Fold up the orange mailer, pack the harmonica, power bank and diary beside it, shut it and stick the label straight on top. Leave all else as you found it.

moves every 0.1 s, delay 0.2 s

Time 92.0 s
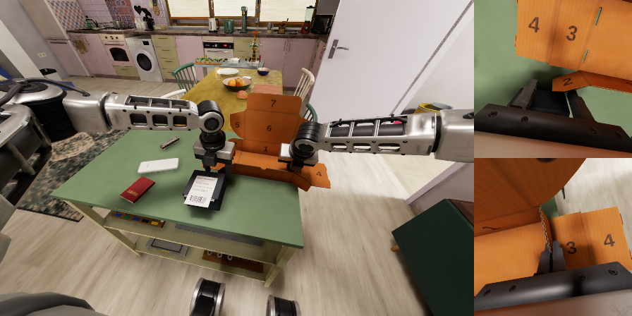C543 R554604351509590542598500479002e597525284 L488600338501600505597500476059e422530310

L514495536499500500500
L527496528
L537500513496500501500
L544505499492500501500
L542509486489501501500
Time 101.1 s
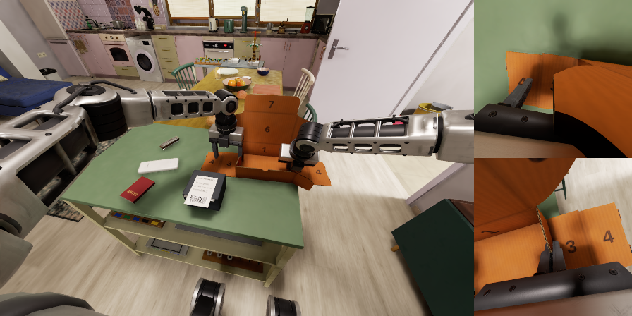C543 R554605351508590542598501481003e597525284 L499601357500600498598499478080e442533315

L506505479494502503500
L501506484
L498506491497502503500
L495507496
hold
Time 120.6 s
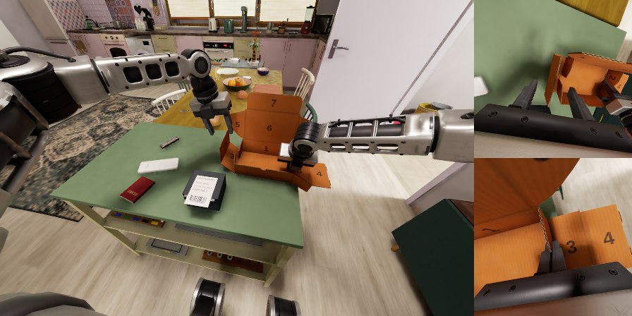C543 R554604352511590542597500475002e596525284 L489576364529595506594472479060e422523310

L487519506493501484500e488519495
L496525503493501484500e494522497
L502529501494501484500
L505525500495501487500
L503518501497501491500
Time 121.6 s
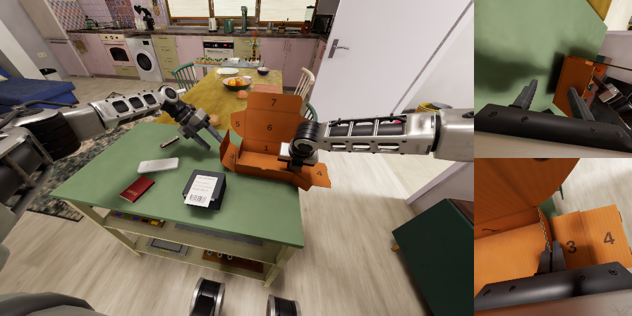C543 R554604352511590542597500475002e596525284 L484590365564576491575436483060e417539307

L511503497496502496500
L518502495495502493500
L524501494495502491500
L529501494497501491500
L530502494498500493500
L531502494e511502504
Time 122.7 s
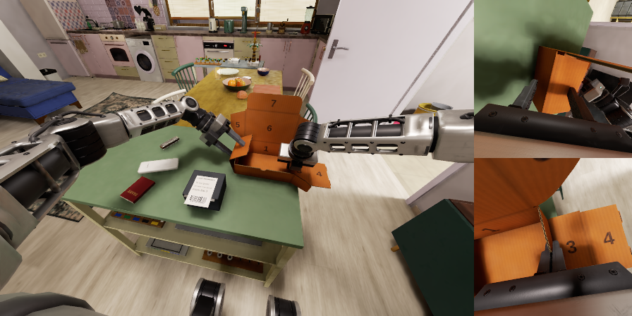C543 R554604352511590542597500475002e596525284 L506591359574566484564425486060e425545310

L505502502510493513500
L504502502510493514500
L504503502511494514500
L504504502511495513500
L504506503512496513500
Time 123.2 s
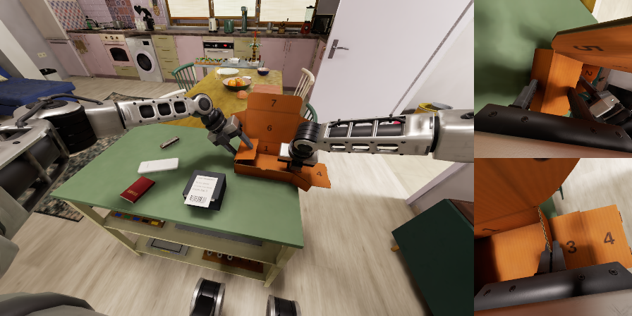C543 R554604352511590542597500474002e596525284 L511592359559580504580442482060e425536311

L503509503512496513500
L503511503512496514500e518483505
L504513504512496514500e524484506
L504516504512497514500
L502519504511497514500
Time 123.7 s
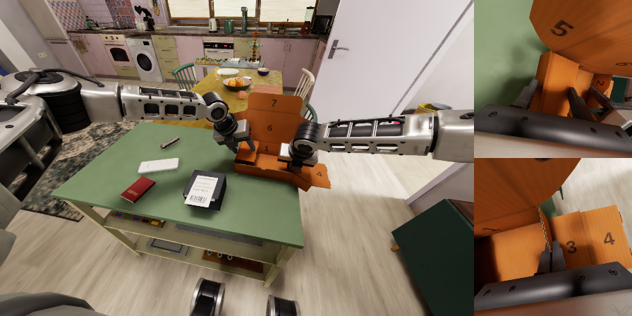C543 R555605352511590542597500474002e596525285 L512592360539588528592467479059e429525313

L500523506511497514500
L496528508512498514500
L493532510512498514500
L490536512511498514500
L488539513508497513500
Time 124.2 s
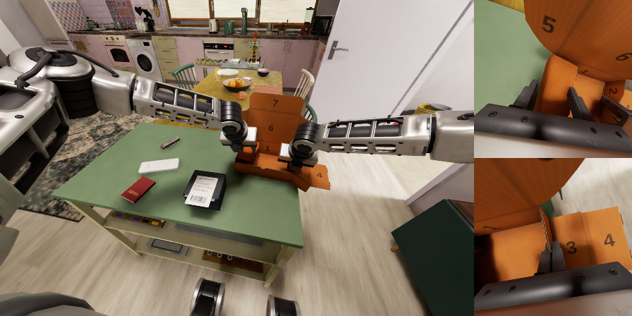C543 R555605353512590542596500473002e596526286 L512591362520582553597492476059e438519315

R501505503499500500500 L501505504498500500500
L501506503
hold
hold
hold
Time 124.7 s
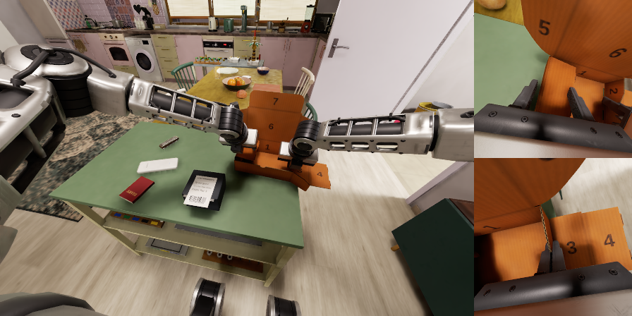C543 R555604352512590541596500473002e596525284 L512590362522579557596492474059e436519313

hold
hold
hold
hold
R500507499
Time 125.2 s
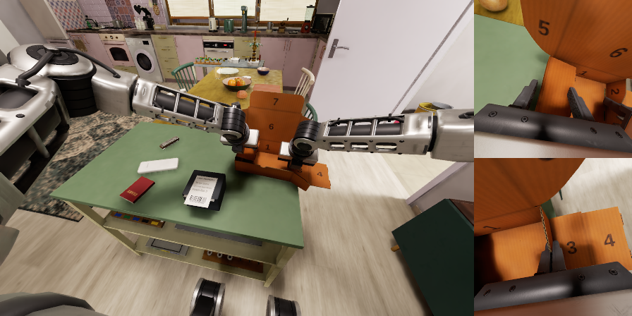C543 R555604352512590542596500473002e596525284 L512590362520579558597495474059e437519313

R500509499
R500512499 L498509501
R500515499
R500517499 L497509501
R500519499 L496510501
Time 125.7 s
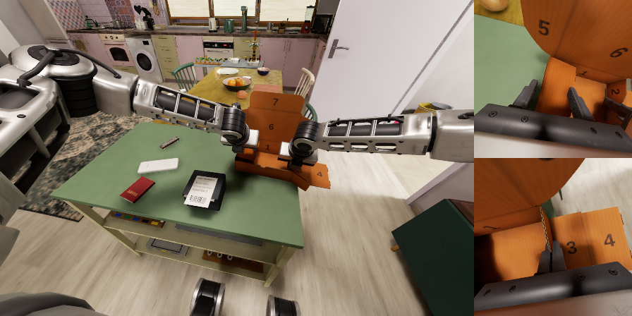C543 R555605353512590542596500473002e596526284 L512590362520579558597495475059e437519314

L494510502
L491509503e499500500
L488509504e496498499
L486508504
L486509504
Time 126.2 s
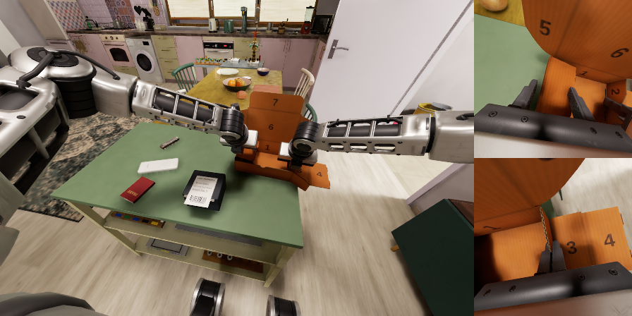C543 R555605353512590542596500473002e596526285 L511591363521579558596494474060e436519314

L488509504
L489506503
L490502503
L491496503
L494491503
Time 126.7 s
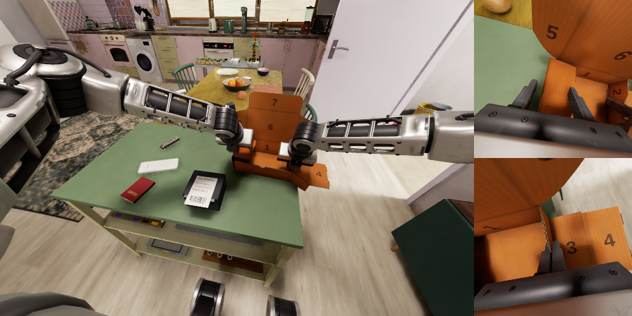C543 R554605353511590542596500473002e596526285 L508589363521579558596494474061e433518313

L498490503
L500492502
L500497502
hold
hold
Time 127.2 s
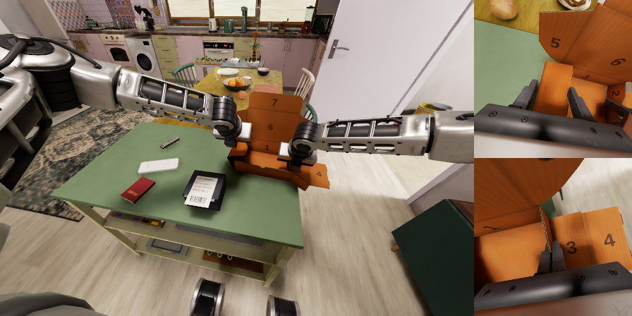C543 R555605353512590542596500473002e596526285 L506585364519579558597496475060e432516312

hold
hold
hold
L500498503498500498490
L499494505495501495500
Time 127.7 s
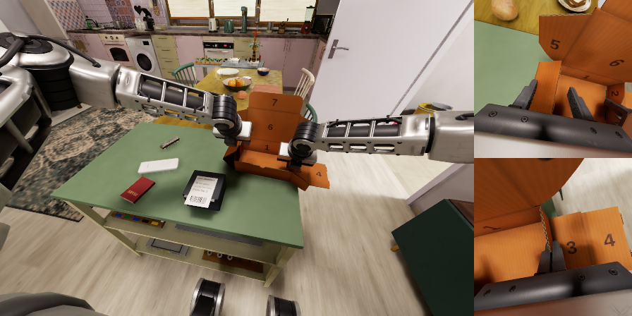C543 R555605353512590542596500473002e596526285 L506584364518580558597496475060e432515312

L498491508492502491500
L497492509490503488500
L496499508489504486500e480506494
L495506506488504486500
L494510506488504486500
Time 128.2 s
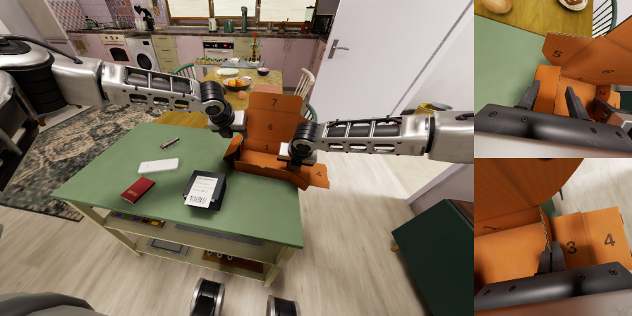C543 R555605353512590542596500473002e596526285 L505580366532582547594479473050e426516311

L494510506488504486500
L494510506488504486500
L494510505489504486500
L494510505489504486500
L494509506488505486500
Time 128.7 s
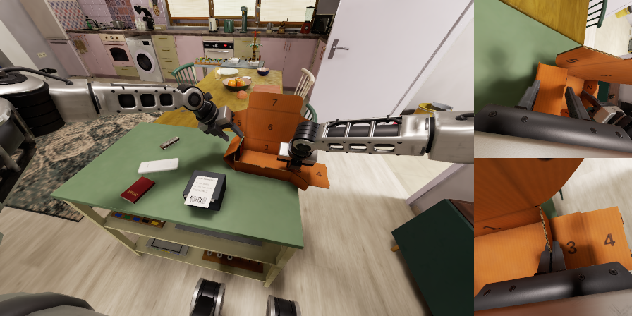C543 R555605353512590542596500473002e596526285 L501585369558578524581447475050e417529308

L496509505489505487500
L499509503490504488500
L504511501493502491500
L510513499496501494500
L515511498498501496500
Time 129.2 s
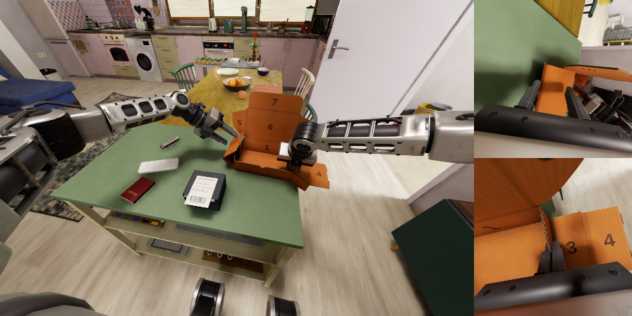C543 R555605353512590542596500473002e596526285 L500589371575565507565426482050e419541308

L516507497499500498500
L517501497501499500500
L518497496502498503500e503491503
L517497497504497506500e502481504
L514499497506496509500e503478505
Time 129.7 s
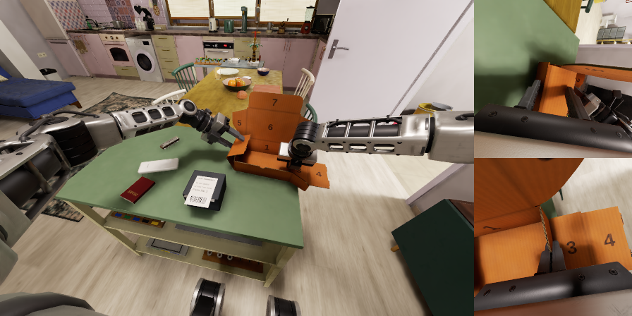C543 R555605353512590542596500473002e596526285 L508591369577564507564425482050e422543309

L510502498509495512500
L507503499510495513500
L505504499510495513500
L504504499511495514500
L504504499511496514500
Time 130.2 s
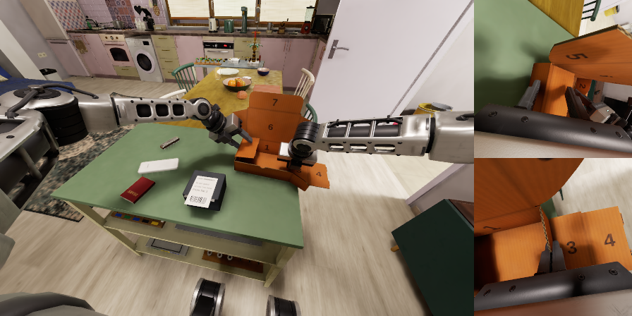C543 R555605353511590542596501473002e596526285 L512591367560576526580444477050e425529311

L504505499510496514500
L504506499510497513500
L503507499510498513500
L503507499508498511500
L503507499506499508500e512502503
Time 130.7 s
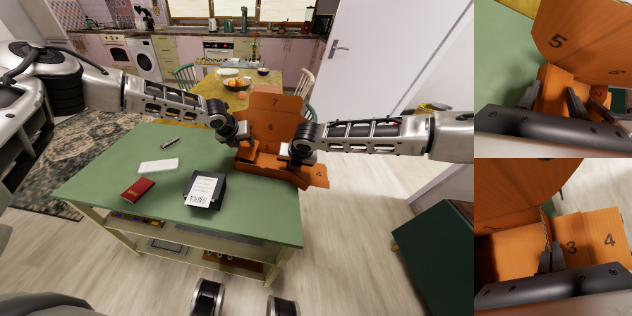C543 R555605353512590542596500473002e596526285 L513592367538580546592471474050e434517313

L503506500503500505500e506505502
L503505500500500502500
L502505500
L502505500
hold
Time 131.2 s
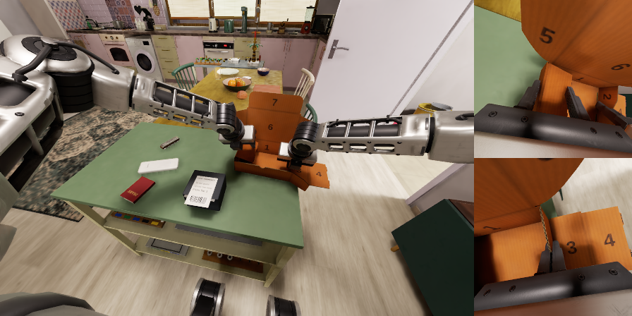C543 R555605353512590542596500473002e596526285 L513592367531580552594480474050e437517313

L502507500500500503500
L502509500502500506500
L502513500504500509500
L501516500505500512500
L498518501505500512500
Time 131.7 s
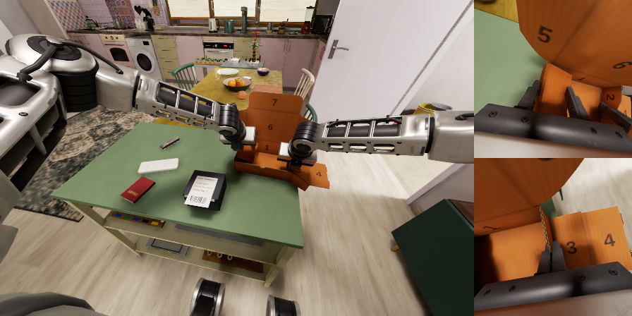C543 R555605353512590542596500473002e596526285 L513593367525579556596488474050e440516314

L494520502504500510500
L491521503502500508500e502513502
L488522503501499506500e497516502
L487523504e498516502
L486523504
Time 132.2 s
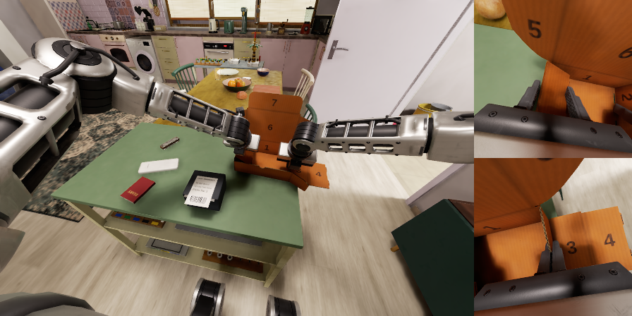C543 R554605353511590542596500473002e595526285 L513595367517576563596502472050e444518315

hold
hold
L489521503
hold
hold
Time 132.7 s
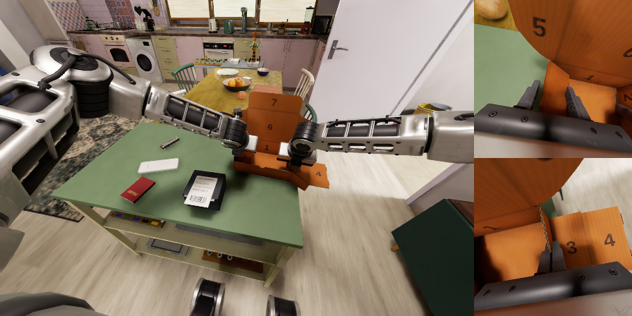C543 R554605353511590542596500473002e596526285 L512595368518575564596501472051e442520315

hold
hold
hold
hold
R502517499
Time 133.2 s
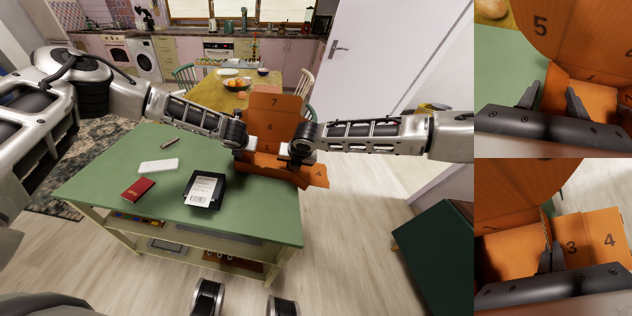C543 R555605353511590542596500473002e596526285 L511596368518575564596501472051e442520315

R502516499
R502513499
R502510499
R502508499
R502506499
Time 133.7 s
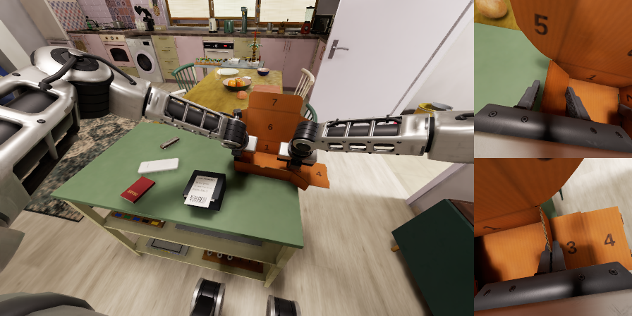C543 R555605353511590542596500473002e596526285 L511596368517575563596501472050e442520315

R502505499
hold
hold
hold
hold
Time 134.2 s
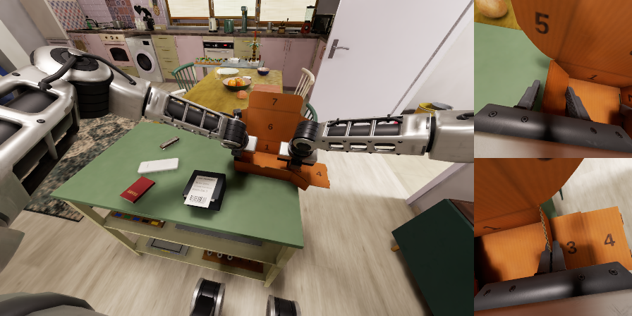C543 R554604353511590542596500473002e596526284 L511596367517576563596502472050e442520315

hold
hold
hold
hold
hold
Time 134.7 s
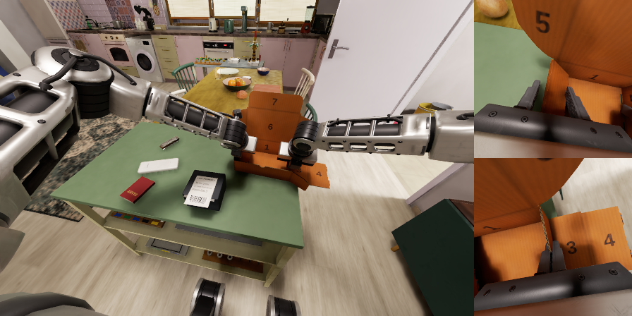C543 R554604353511590542596500473002e596526284 L511597367516576563596502472050e442520315

hold
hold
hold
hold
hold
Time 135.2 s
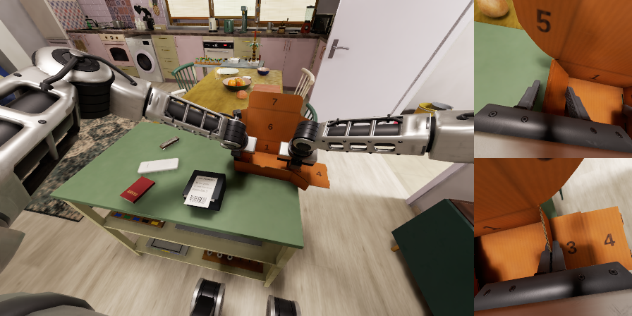C543 R554604353511590542596500473002e596526284 L510597368516576563596503473050e442520315

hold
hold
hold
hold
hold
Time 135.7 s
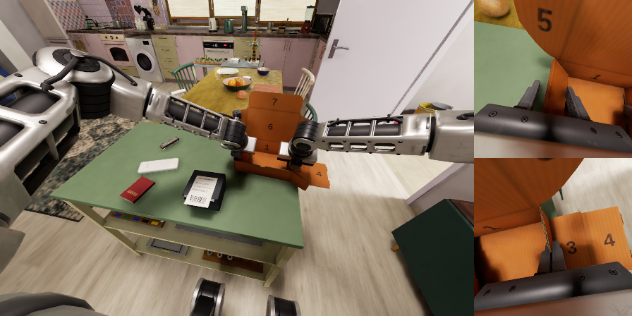C543 R554604353511590542596500473002e596526284 L510598368515576563596503473050e442520315

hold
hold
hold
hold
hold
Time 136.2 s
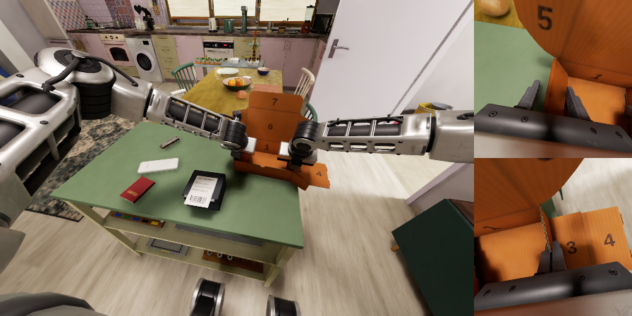C543 R554604353511590542596500473002e596526284 L510598368515576563596503473050e442520314

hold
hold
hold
L496508501
L495509501
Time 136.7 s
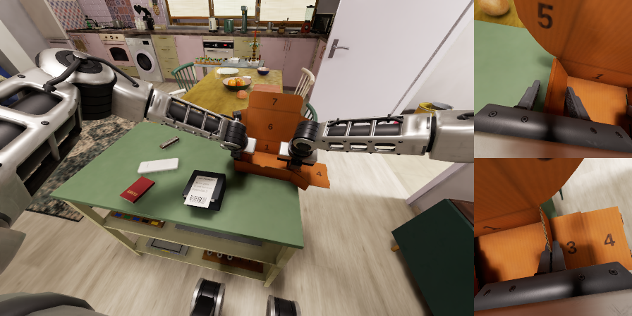C543 R554604352511590542596500473002e596526284 L510599368514576563596504473050e442521314

L493510501
L492511501
L491511501
L490512502
L489512502
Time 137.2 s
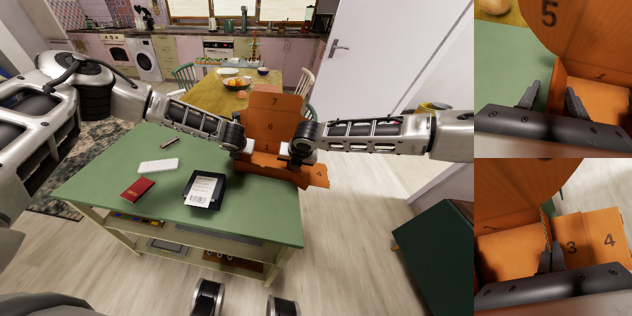C543 R554604353511590542596500473002e596526284 L509599368515576563596503473050e441521315

L488512502498499502500
L488512502
L488512502
hold
hold
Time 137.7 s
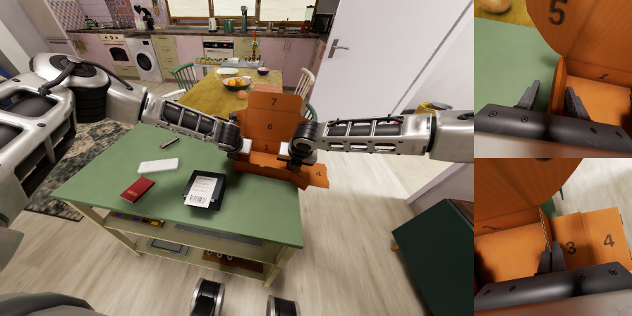C543 R554604352511590542596501474002e596526284 L507600368517576562596501472051e439522314

hold
hold
hold
hold
hold
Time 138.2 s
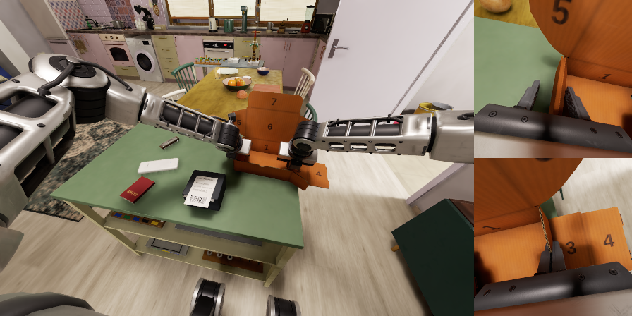C543 R554604352511590542596501473002e596526284 L506601368517576562596501472050e439522314

hold
hold
hold
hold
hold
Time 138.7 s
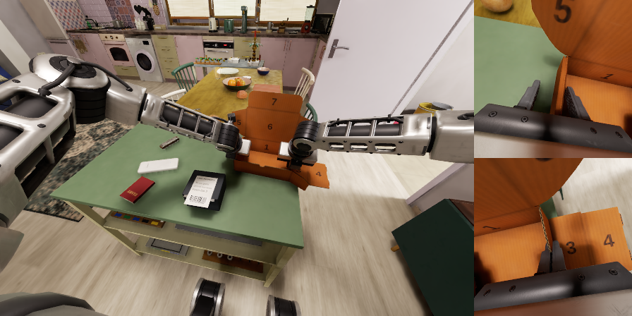C543 R554604352511590542596501473002e596526284 L506601369516577562596502473050e439522314

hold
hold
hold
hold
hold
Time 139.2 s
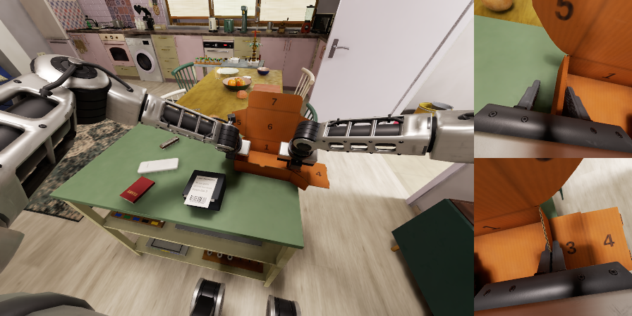C543 R554604352511590542596501473002e596526284 L506602368515577562596503473050e439522314

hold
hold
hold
L497504501500499501500
hold
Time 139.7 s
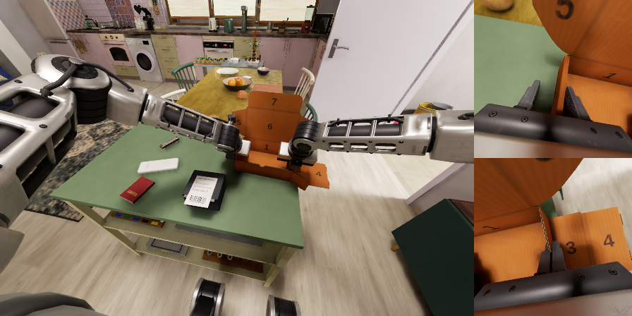C543 R554604352511590542596501473002e596526284 L505602368515577562596503473050e439522314

L497504501
hold
hold
hold
hold
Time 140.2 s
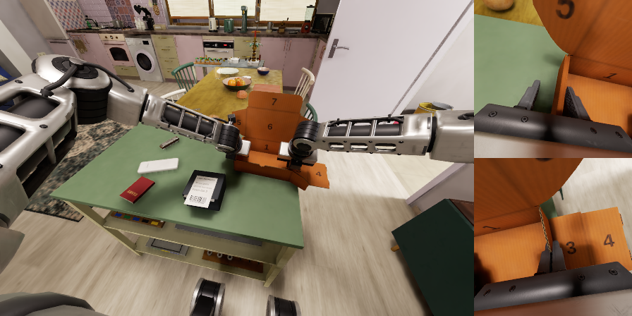C543 R554604352511590542596501473002e596526284 L505602368515577562596503473050e439522314

hold
hold
hold
hold
hold
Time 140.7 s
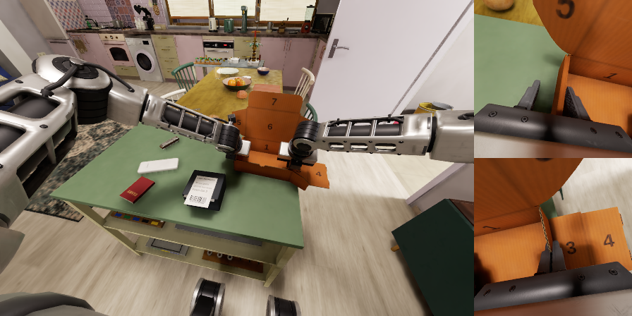C543 R554604352511590542596501473002e596526284 L505602368514577562596503474050e439522314

hold
hold
hold
hold
hold
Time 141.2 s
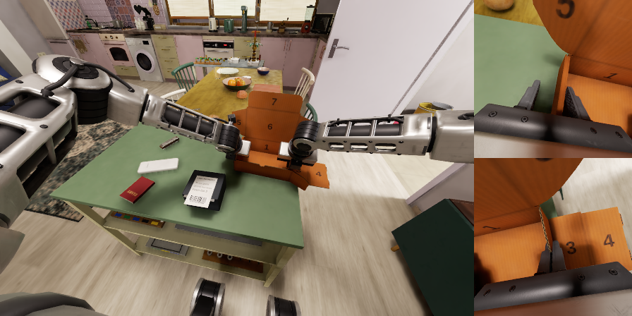C543 R554604352511590542596501473002e596526284 L505602368514577562596503474050e439522314

hold
hold
hold
L499503501500500500463
L500502501
